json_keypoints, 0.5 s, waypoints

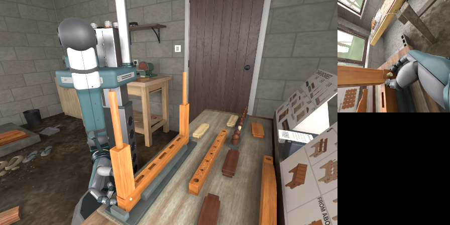R 458 355 836, 32 95 -1, 78 -27 -57, 19, tips 15 24 124, 15 72 126, 6 43 74. Base. Camera 773 577 1199, -92 -20 -34, -21 98 -2
{"arm": {"points": [419.1, 241.3, 838.1, 442.8, 360.2, 847.3, 472.7, 349.7, 825.4], "thumb": [14.7, 24.0, 124.0], "index": [15.2, 72.0, 126.3], "middle": [6.1, 43.3, 73.9]}, "base": [0.0, 0.0, 0.000]}

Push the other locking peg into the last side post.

{"arm": {"points": [371.2, 235.7, 901.1, 378.8, 354.4, 877.9, 405.9, 344.1, 859.5], "thumb": [14.7, 26.0, 124.0], "index": [14.6, 69.0, 125.1], "middle": [6.0, 43.4, 74.0]}}
